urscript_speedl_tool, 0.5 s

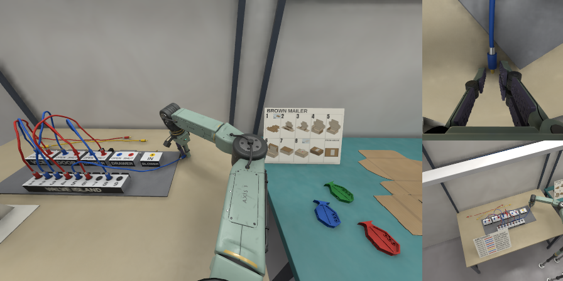R -131 494 597, 14 98 15, -72 0 69, 24. Base. Camera 517, 0 57 82, 100 0 0

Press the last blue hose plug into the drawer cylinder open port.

speedl(in_tool([0.000, -0.001, 0.004, 0.00, -0.01, 0.00]), a=5)
rq_move(255)
set_base([0.000, 0.000, 0.000])
